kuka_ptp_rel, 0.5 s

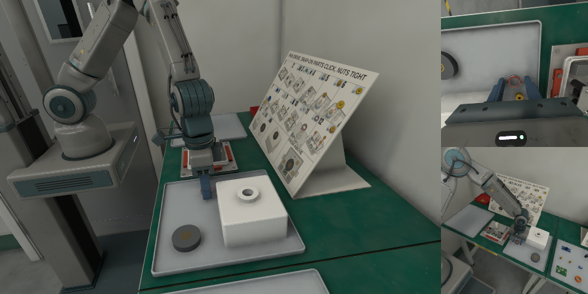R joints 0 40 -47 114 43 44 -73, 432 -273 17, 0 -1 -100, -1 100 -1, 43. Torso joints 449. Base. Camera 447 -750 376, 6 88 -47, 99 -11 -9

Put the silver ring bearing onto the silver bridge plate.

PTP_REL {A1 -0.50, A2 -0.70, A3 -0.68, A4 -0.10, A5 -0.84, A6 0.73, A7 0.64}
GRIP(0.0)
